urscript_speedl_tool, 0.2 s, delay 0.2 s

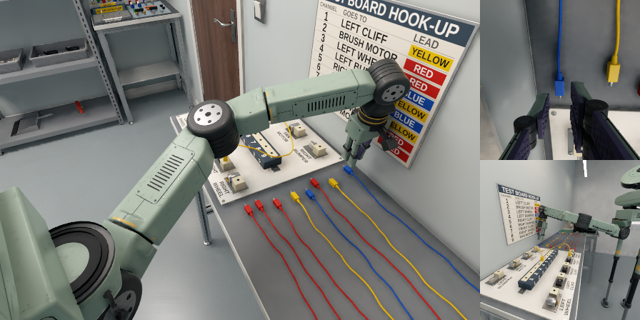R 291 517 587, 2 98 20, -92 10 -37, 22. Base. Camera 593, -3 66 75, 100 4 0

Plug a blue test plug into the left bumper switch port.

speedl(in_tool([0.015, 0.001, 0.084, 0.00, 0.00, -0.03]), a=5)
rq_move(208)
set_base([0.000, 0.000, 0.00])
